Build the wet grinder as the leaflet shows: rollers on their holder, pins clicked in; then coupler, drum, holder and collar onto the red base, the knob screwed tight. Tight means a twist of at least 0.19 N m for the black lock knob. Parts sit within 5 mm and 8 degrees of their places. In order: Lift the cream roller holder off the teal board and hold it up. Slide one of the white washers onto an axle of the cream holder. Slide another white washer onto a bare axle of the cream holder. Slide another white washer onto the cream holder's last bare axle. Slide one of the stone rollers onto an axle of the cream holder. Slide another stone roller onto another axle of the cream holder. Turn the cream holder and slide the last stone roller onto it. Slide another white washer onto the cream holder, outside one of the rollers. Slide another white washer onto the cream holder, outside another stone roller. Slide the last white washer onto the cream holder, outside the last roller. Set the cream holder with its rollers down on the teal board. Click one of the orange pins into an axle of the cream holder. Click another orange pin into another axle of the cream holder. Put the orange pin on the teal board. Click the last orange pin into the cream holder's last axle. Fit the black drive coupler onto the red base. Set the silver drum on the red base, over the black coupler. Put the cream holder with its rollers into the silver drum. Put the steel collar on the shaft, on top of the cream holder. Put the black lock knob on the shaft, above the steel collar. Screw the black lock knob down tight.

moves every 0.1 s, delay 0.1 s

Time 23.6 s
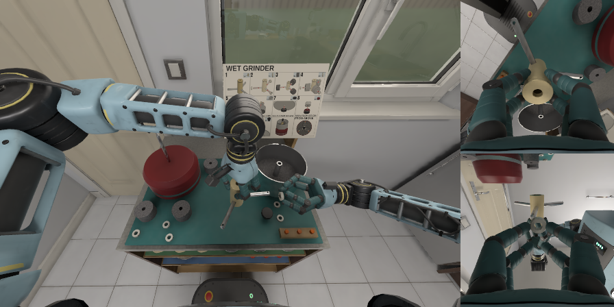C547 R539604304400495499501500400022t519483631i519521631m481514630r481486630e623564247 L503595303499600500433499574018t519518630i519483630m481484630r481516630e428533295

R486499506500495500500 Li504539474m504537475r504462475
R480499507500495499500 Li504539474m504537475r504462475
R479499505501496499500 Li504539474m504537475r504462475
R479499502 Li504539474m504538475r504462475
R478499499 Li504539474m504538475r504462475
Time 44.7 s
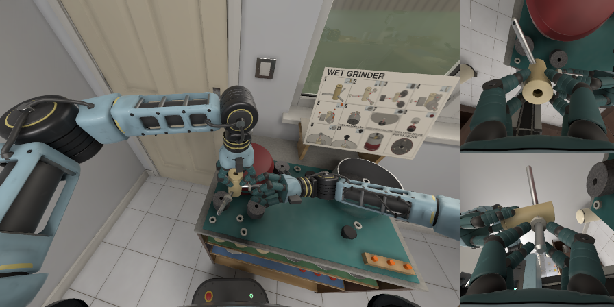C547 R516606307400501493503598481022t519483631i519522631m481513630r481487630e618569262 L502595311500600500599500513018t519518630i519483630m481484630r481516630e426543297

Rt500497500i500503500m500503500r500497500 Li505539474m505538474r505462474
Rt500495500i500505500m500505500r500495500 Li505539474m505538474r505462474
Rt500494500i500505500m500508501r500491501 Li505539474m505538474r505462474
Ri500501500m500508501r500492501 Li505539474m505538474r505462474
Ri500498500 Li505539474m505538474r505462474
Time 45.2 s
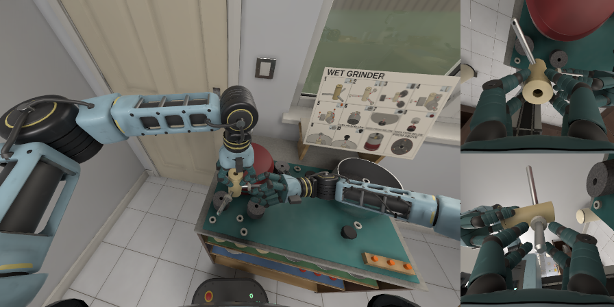C547 R516606307400501493503598481031t519479631i519526631m481517630r481483630e618569262 L502595311500600500599500513018t519518630i519483630m481484630r481516630e426543297

Rr500496500 Li505539474m505538474r505462474
Rr500498500 Li505539474m505538474r505462474
Li505539474m505538474r505462474
Li505539474m505538474r505462474
Li505539474m505538474r505462474
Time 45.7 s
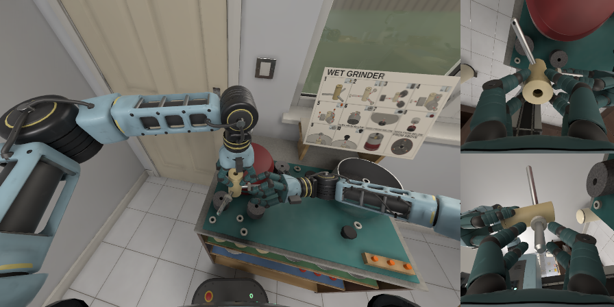C547 R516606307400501493503598481031t519476631i519524631m481523631r481477631e618569262 L502595311500600500599500513018t519518630i519483630m481484630r481516630e426543297

R506499499 Li505539474m505538474r505462474
R515499499 L499499498500501500500i505539474m505538474r505462474
R530500499 L497498498500504500500i505539474m505538474r505462474
R544501499500500498500 L493498498500509500500i505539474m505538474r505462474
R543503498497501493500 L486497499500518500500i505539474m505538474r505462474
R533506497493502486500 L479496499500527500500i505539474m505538474r505462474
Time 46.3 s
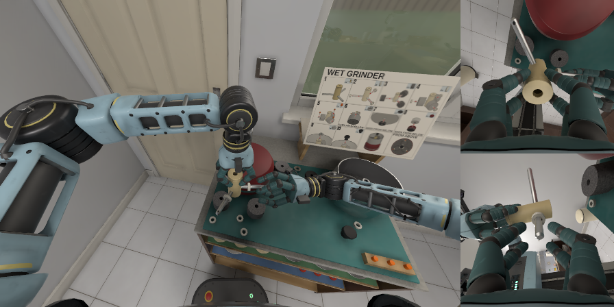C547 R524607307400502493503598481031t519476631i519524631m481523631r481477631e620567257 L501595311500600500600500509018t519518630i519483630m481484630r481516630e426543297

R512511495489502478500 L472496499500535500500i505539474m505538474r505462474e476501494
R493515495485503471500 L468496499499540500500i505539474m505538474r505462474e472500492
R480518494483505467500 L466495499499542500500i505539474m505538474r505462474e472502491
R474519495483507465500 L466495499500543500500i505539474m505538474r505462474e472504490
R473519495484510464500e493485523 L466495499500544500500i505539474m505538474r506462474e472505489
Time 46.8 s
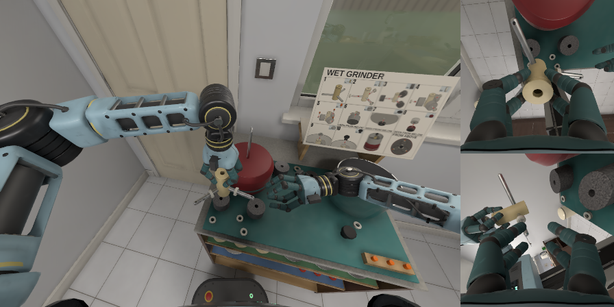C547 R530612305405530493531589466031t519476631i519524631m481523631r481477631e622562253 L491594311500600500593500464018t519518630i519483630m481484630r481516630e416544295

R472519495485512463500 L467495499500544500500i505539474m505538474r506462474
R471519495486514463500 L466495499500544500500i505539474m506538474r506462474
R470519495487515463500 L466495499500544500500i505539474m506538474r506462474
R470519495489517463500 L466495499500544500500i506539474m506538474r506462474
R471519495491518463500 L466495499500544501500i506539474m506538474r506462474
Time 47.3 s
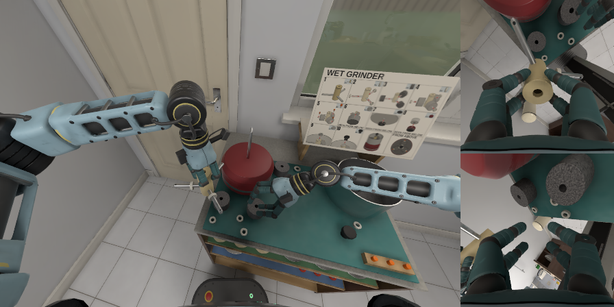C547 R519622303430571494560555442031t519476631i519524631m481523631r481477631e617555267 L478593311501600500555500417018t519518630i519483630m481484630r481516630e404546290

R471520496493519463500 L466495498500544501500i506539474m506538474r506462474
R471521495495520463500 L467495498500544500500i506539474m506538474r506462474
R472522495496520465500e413477551 L468495498500543500500i506539474m506538474r506462474
R474522495498519469500e414486539 L469496499500542500500i506539474m506538474r506462474
R479520496499515476500 L474496499500536501500i506539474m506538474r506462474e482501484
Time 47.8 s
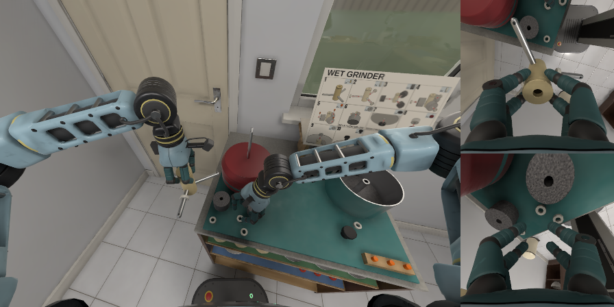C547 R508631301472596497561515422031t519476631i519524631m481523631r481477631e590543291 L465591311501600500497500400018t519518630i519483630m481484630r481516630e395548282

R486517496500510483500 L480496499500528501500i506539474m506538474r506462474
R493512496 L489497498500517501500i506539474m506538474r506462474
R498507497500503496500 Li506539474m506538474r506462474
L500498499i506539474m506538474r506462474
L501498499500501500500i506539474m506538474r506462474
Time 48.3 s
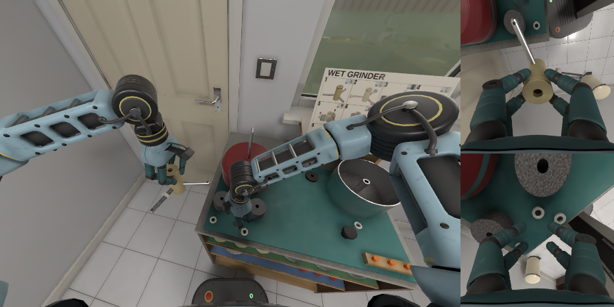C547 R504638301495600498551501414031t519476631i519524631m481523631r481477631e571542299 L457590311500600500462500408018t519518630i519483630m481484630r481516630e390549278

Li506539474m506538474r506462474
Li506539474m506538474r506462474
Li506539474m506538474r506462474
Li506539474m506538474r506462474
R502500499 L502498499i506539474m506538474r506462474
R503500500 Li506539474m506538474r506462474
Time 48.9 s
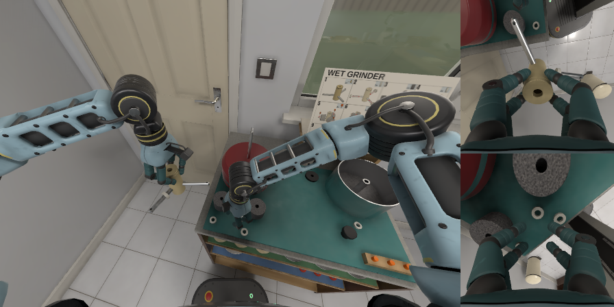C547 R503638300495600498551500414031t519476631i519524631m481523631r481477631e570542299 L457590311500600500461500408018t519518630i519483630m481484630r481516630e390549278

L502498499i506539474m506538474r506462474
Li506539474m506538474r506462474
Li506539474m506538474r506462474
Li506539474m506538474r506462474
Li506539474m506538474r506462474
R501502499 Li506539474m506538474r506462474
R501509499 Li506539474m506538474r506462474
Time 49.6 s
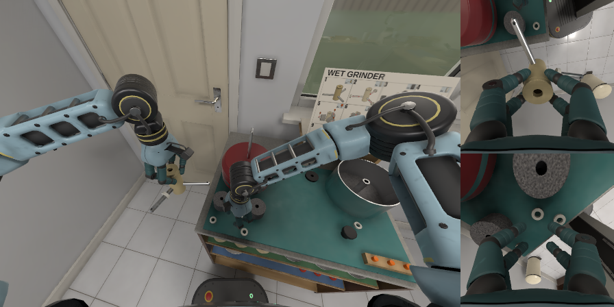C547 R504638301495600498551500414031t519476631i519524631m481523631r481477631e571542299 L457590311500600500461500408018t519518630i519483630m481484630r481516630e390549278

R502519499 Li506539474m506538474r506462474
R502528499500499500500 Li506539474m506538474r506462474
R502532498 Li506539474m506538474r506462474
R501527498 Li506539474m506538474r506462474
R501519498 Li506539474m506538474r506462474
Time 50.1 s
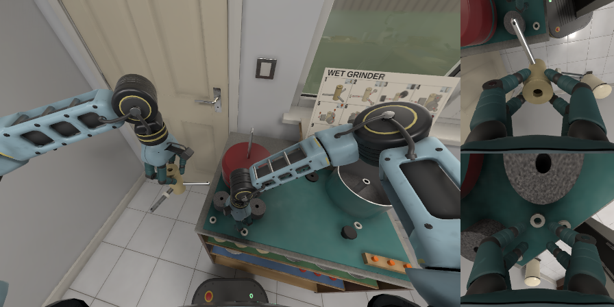C547 R504648301496600497551500414031t519476631i519524631m481523631r481477631e568548300 L457590311500600500461500408018t519518630i519483630m481484630r481516630e390549278

Li506539474m506538474r506462474
R501504499 Li506539474m506538474r506462474
Li506539474m506538474r506462474
Rt500505500i500494500m500495500r500505500 Li506539474m506538474r506462474
L501499499i506539474m506538474r506462474
